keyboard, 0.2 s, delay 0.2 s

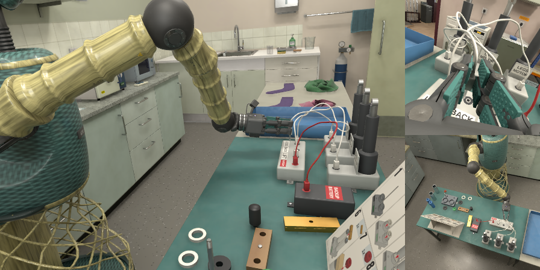R 272 381 988, 98 15 -9, -9 -1 -100, 13. Camera 519, -3 36 93, 100 9 0

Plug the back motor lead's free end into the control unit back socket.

> d4 f1 s2 x12
